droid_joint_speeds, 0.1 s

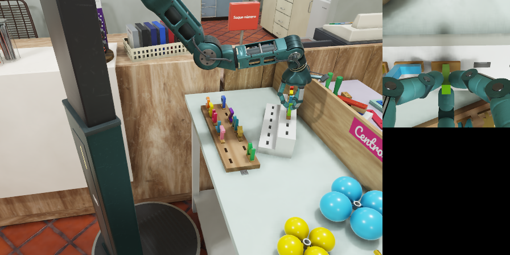R joints 37 32 68 28 -71 135, 532 -281 141, 1 -1 -100, -99 -11 -1, 8, tips 0 -13 152, 10 6 152, -11 6 152. Torso joints 832. Base. Camera -312 -825 677, 48 67 -56, 81 -58 -1

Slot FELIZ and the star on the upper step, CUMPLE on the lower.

[0.00, 0.01, -0.05, 0.00, 0.03, -0.01, 1.00, 0.000, 0.000, 0.000, 0.000, 0.000, 0.000, 0.000, 0.000, 0.000, 0.000, 0.000, 0.000, 0.00]
